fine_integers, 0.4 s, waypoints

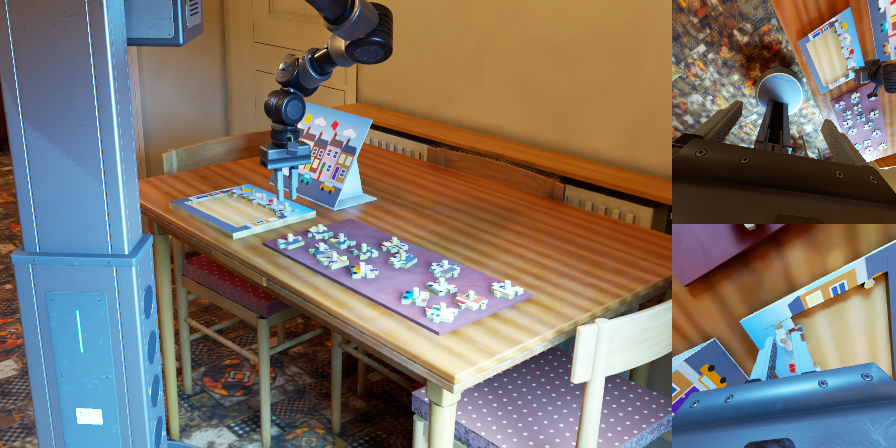R 409 -296 832, 0 0 -100, -51 86 0, 22. L 316 28 1257, 0 0 -100, 0 -100 0, 110. Base. Camera -1392 -494 1420, 94 4 -34, 5 -100 1
40883,-29626,83159,-8229,30308,-43,2199,31601,2767,125680,31416,-2,-13,11000,0,0,0

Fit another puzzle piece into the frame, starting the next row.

26821,-35419,84532,-8233,30328,-80,2199,31576,2741,125689,31414,1,4,11000,4,-5,1
